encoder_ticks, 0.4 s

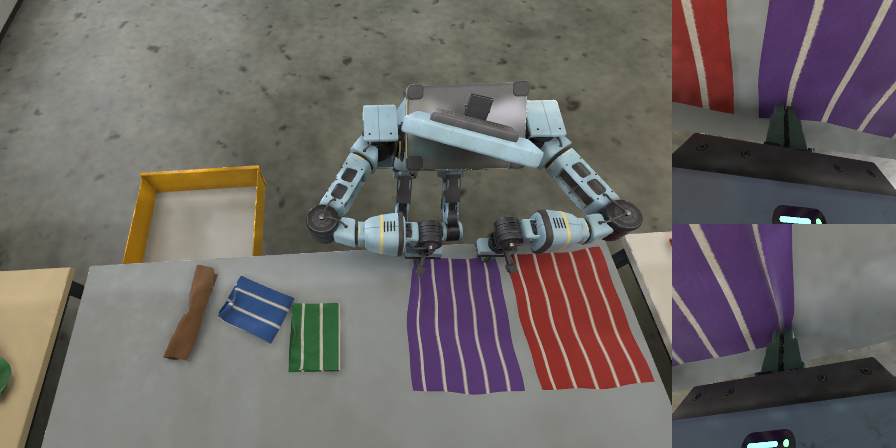R joints 120 35 -87 123 88 -93 89, 412 -116 814, 0 -1 -100, -2 -100 1, 3. L joints 121 34 -88 124 88 -92 89, 407 111 814, 0 1 -100, 0 -100 -1, 3. Torso joints 295. Base. Camera 863 -330 2000, -45 -5 -89, -1 100 -5
3415,2451,1056,3449,3048,996,3059,3,3428,2440,1042,3455,3051,1004,3062,3,295,0,0,2048

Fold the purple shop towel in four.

3411,2445,1055,3442,3047,999,3059,7,3426,2432,1042,3450,3050,1004,3064,7,295,0,0,2048
